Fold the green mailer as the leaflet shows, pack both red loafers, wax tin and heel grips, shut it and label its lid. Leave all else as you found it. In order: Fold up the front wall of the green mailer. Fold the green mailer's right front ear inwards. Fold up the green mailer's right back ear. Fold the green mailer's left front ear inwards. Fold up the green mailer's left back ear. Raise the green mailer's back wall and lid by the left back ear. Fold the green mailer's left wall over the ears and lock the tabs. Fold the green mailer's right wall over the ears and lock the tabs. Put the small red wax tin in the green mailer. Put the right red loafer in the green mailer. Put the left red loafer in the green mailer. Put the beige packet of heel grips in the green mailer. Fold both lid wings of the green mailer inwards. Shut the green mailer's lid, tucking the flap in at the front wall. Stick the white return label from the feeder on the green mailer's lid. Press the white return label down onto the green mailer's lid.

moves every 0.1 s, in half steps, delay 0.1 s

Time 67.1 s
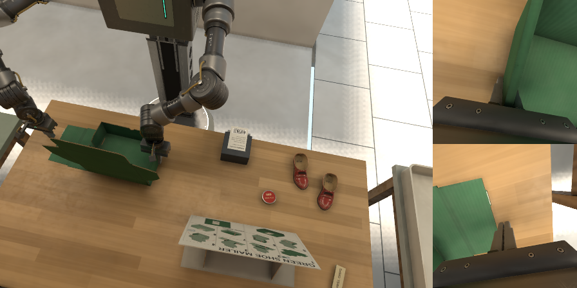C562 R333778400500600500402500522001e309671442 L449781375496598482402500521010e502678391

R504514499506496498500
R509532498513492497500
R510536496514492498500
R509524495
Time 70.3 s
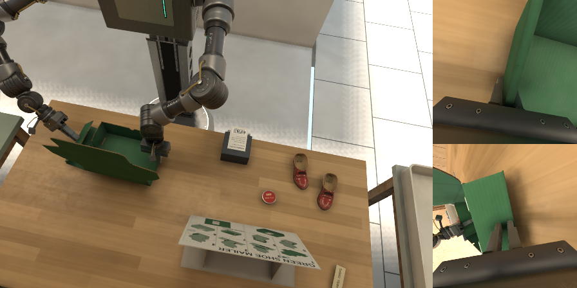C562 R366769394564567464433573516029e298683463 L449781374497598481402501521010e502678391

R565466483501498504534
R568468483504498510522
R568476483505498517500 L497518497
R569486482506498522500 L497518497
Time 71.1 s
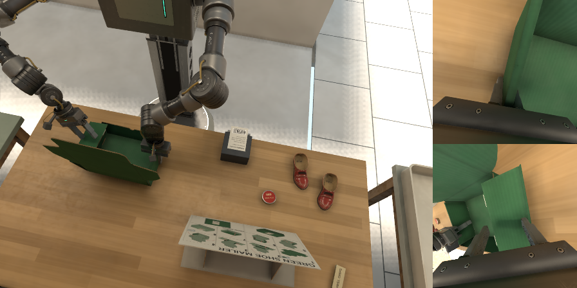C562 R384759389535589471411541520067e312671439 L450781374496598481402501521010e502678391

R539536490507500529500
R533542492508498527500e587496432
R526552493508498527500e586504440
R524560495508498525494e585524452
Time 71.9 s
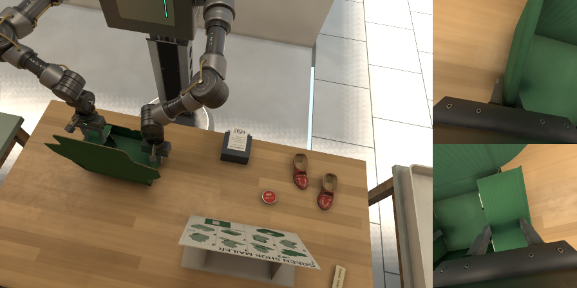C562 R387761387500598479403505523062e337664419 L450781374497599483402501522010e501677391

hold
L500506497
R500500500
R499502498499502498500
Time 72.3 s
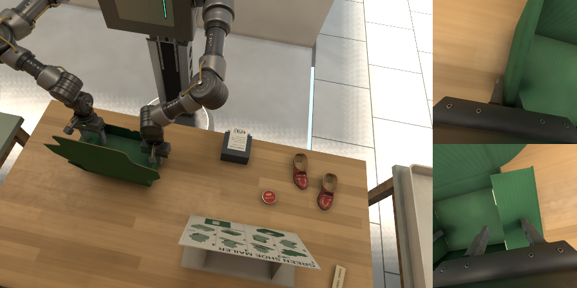C562 R388762388501598479403506522067e336665420 L450781374497599483402501522010e501677391

R499502498
hold
hold
L500506497
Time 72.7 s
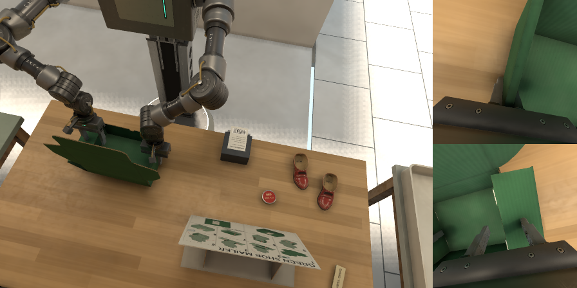C562 R387762388501598478403506523067e336665420 L450781374497598483402501522009e501677391

R500502497
R494494500498500494500
R483476507494500481500 L500510497
R467468513492500467500 L500512497
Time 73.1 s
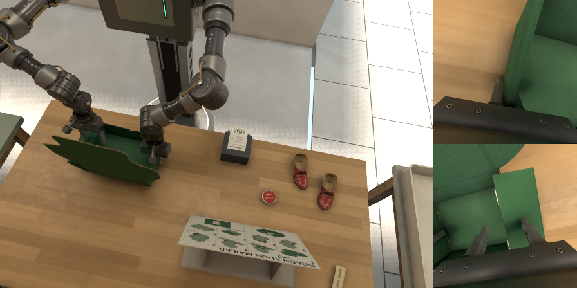C562 R386760388506597476403512523067e331664423 L450781374497598483402500522009e501677391

R458478513491500460500 L500516497
R455494510491500457500 L500518497
R457502509490500455500
R458508507490500455500
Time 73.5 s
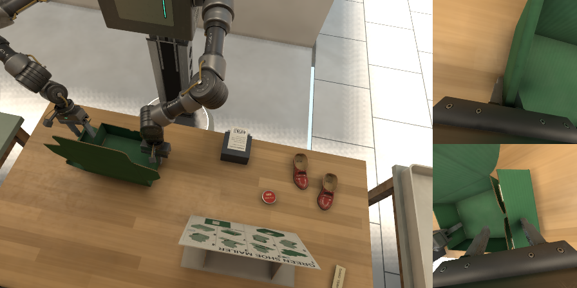C562 R377757391534589470411541521067e307669443 L450782374497599483402501522010e501678391

R460516506490500455500
R464522505490500458500
R473526502491500463500
R487526501492500470497
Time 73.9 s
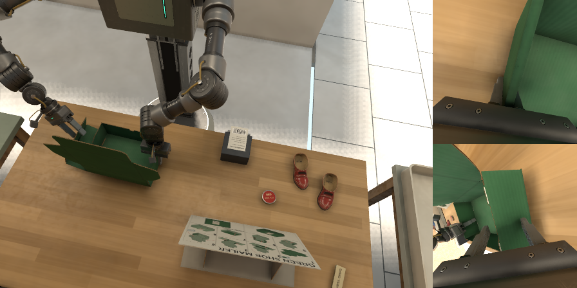C562 R370760393558573464427566517067e297677460 L450782374497599483402501522009e501678391

R502524499496500480500
R512522495498500489495
R519518491e511512488
R526512490e511508485
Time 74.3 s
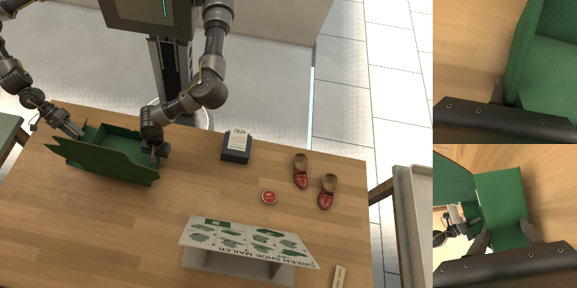C562 R370764393564567463433573516064e297682462 L450782374497599483402501522009e501678391

R533502489e511504482
R536494490500500500500
R540488488501500502510 L497516497
R540488488503500503505
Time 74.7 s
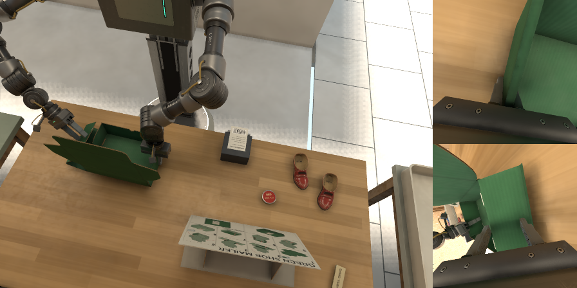C562 R374763392562569463431570516062e299680459 L450782374497599483402501522010e501678391

R536490490504500510500
R538494488505500514500
R540498488505498517500
R538502488505498514500
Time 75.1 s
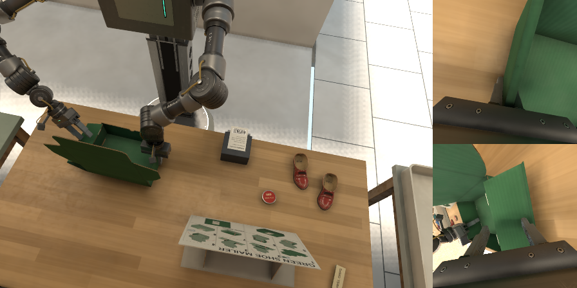C562 R379760391554576465424563519068e301678454 L450782374497599483402501522010e501678391

hold
R517510493500500500500
hold
hold
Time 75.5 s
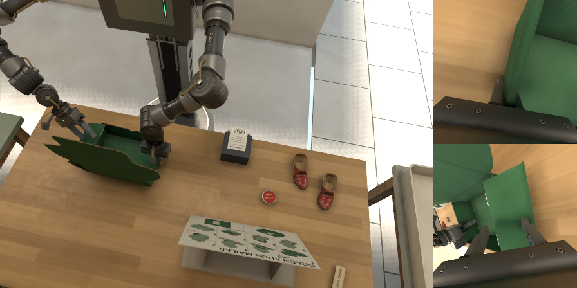C562 R381759390548581466419556519068e304675448 L450782374497599483402501521009e501678391

R505490496499498490500
R492474499498498486503
R461482507496500480500
R435502514495502476500
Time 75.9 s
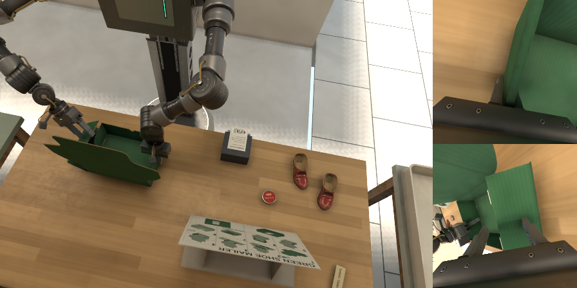C562 R379755390554576465424562518071e300675454 L450782374497599483402501521009e501677391

R428528515495500476500 L497516497
R443544510494500478500
R471550504497500487500
R493544498
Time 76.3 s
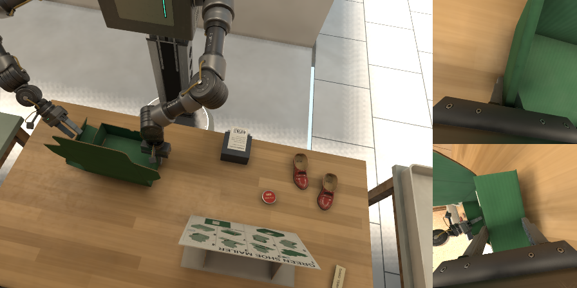C562 R367763393565566463434573516071e296681464 L450782374497599483402501521009e501678391

R503528497
hold
hold
R500502497502500499500 L497516497
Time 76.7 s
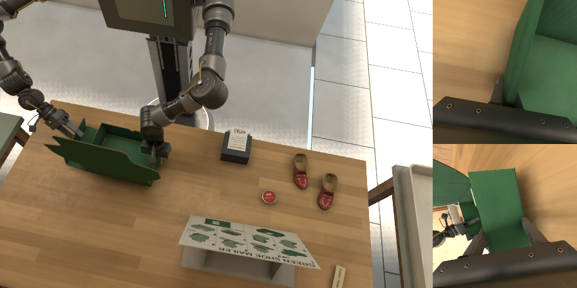C562 R367766393565566462434573516071e297683464 L450782374497599483402501521009e501677391

hold
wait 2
L497516497
hold
hold
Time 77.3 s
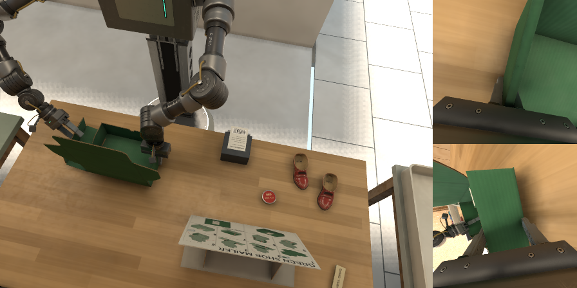C562 R367766393565566463434574516071e297683464 L450782374497599483402501521009e501678391

hold
R499500498500500500518
R497500497500500500537
R497500497
R499502496
R502514496
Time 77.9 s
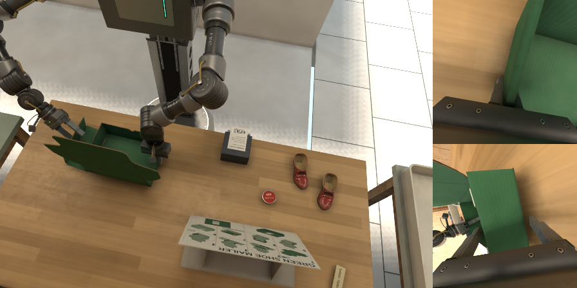C562 R367766393565566463434574516107e297683464 L450782374497599483402501521009e501678391

R502526496e508508488
R502524499
hold
R500504497
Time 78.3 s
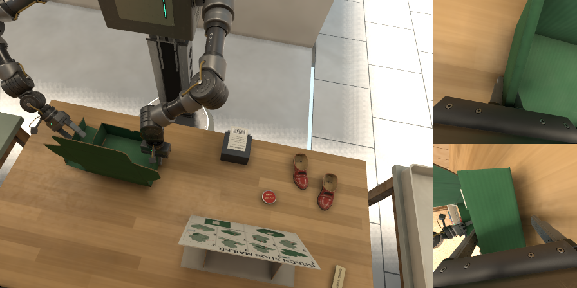C562 R368769393565566463434574516108e298684463 L450782374497599483402501521009e501678391

hold
R502502496
R512502495
R525504492
R532504491
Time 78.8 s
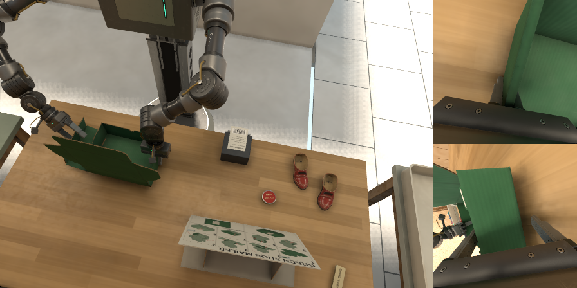C562 R369769393565566462434574516108e298684462 L450782374497599483402501521009e501678391

R529504491
R520496493
R510486494
R508476493
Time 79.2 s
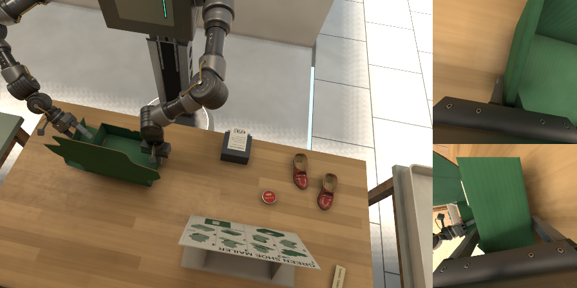C562 R374769392565566463434574516108e300685459 L450782374497599483402501521009e501678391

R512472495
R517470493
R522468492
R525470492
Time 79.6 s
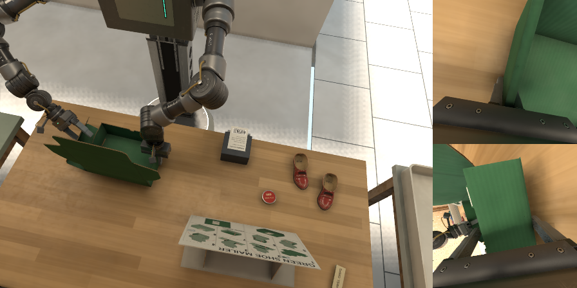C562 R377763391565566462434574516108e300682458 L450782374497599483402501521009e501678391

R525474492
R525476492
R523482490500500500493
R515494492501500504500
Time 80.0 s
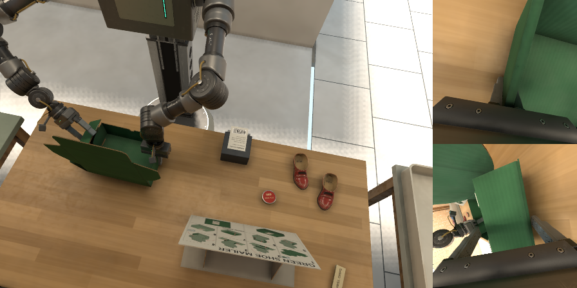C562 R383757390565566462434574516108e300681456 L450782374497599483402501521009e501678391

R505504496501500507480
R499510498502500509500
R497512497502500509479
R497512497502500509500
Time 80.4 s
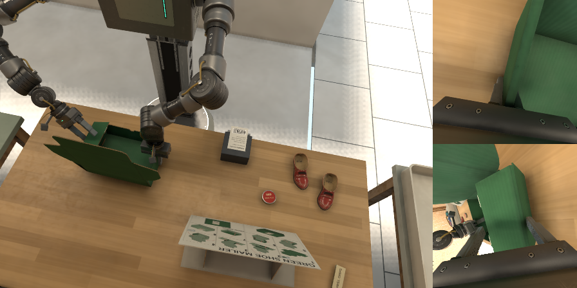C562 R384757390561570463430570517082e302680454 L450782374497599483402501521009e501678391

R497510497502500509500
R499508498
hold
hold
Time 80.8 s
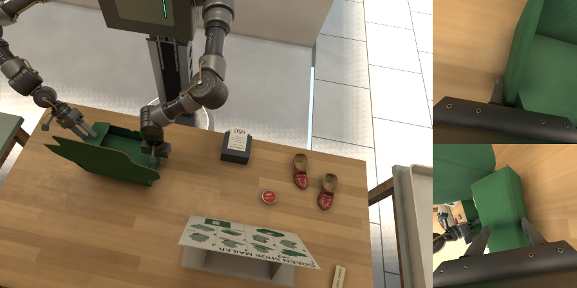C562 R383759390558573464427566517068e302679453 L450782374497599483402501521009e501678391

hold
R509506495505500514500
R517508493509500529500e535472443
R523508490509500535500e549466428
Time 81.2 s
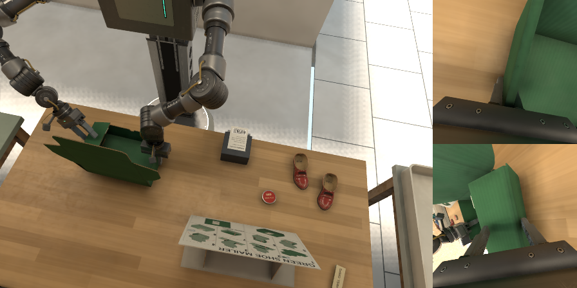C562 R385760389551579466421559519068e305677447 L450782374497599483402501521009e502678391

R522510492509500537500
R517514493508500536500
R516516494508500536500
R513518494509500535500
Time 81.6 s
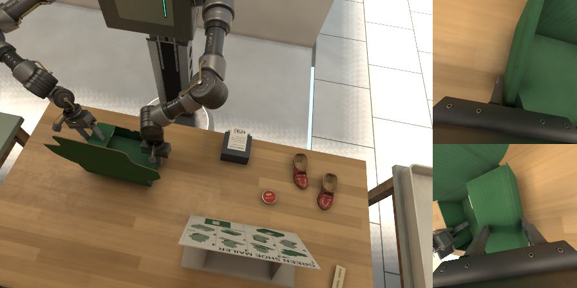C562 R388762389529591471409536522068e318672433 L450782374497599483402501521009e501678391

R510522494509500535500
R506530495509500535500
R503534495508500533495
R499534496507500526500
